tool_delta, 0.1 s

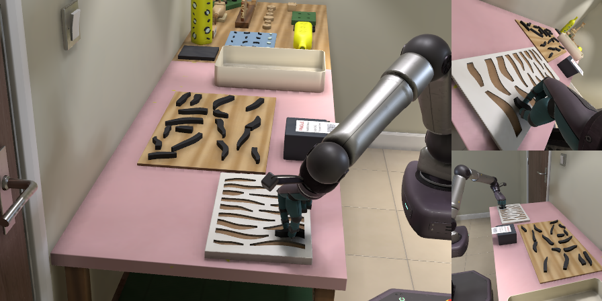R 148 741 1202, 0 100 1, -31 -1 95, 3, tips 15 34 124, 16 59 125, 7 45 63, -10 43 56, -22 42 51. Base. Camera 774, 1 42 91, 100 -2 0

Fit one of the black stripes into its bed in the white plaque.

R500499500500499500501t500498500i500502500m500500501r500500500l501499500
